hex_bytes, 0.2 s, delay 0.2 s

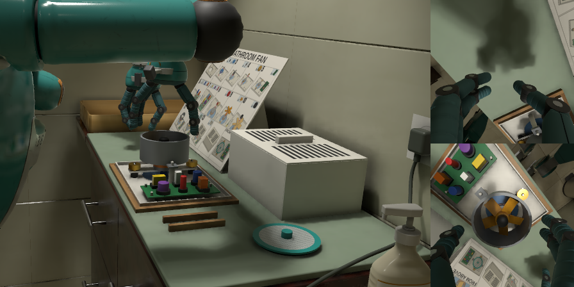R -94 230 1029, 0 100 0, -95 0 33, 118, tips 0 -68 145, 12 67 147, -12 66 147. L -169 277 1231, 0 100 0, 97 0 -24, 33, tips 0 26 146, 12 -25 147, -12 -25 147. Base. Camera 362, 1 25 97, 100 -6 0

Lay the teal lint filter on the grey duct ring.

8587D579880080080024980086D7FF80079880080079A7FF800800800800800800BBA800800800800800800800800800800800800
